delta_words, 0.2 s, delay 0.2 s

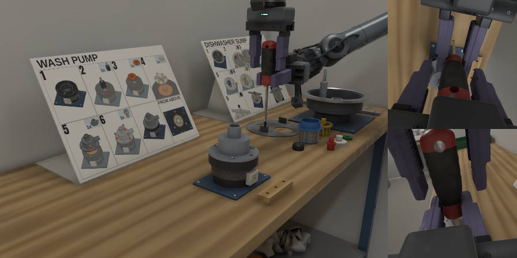R 172 158 863, -64 6 -77, -77 0 64, 26. L 168 122 863, 0 100 -1, 77 -1 -64, 55. Base. Camera 374, 0 31 95, 100 0 0

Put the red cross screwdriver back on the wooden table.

R up 1 away 1 tipaway 0 close 26 L left 38 up 5 near 47 B500500500
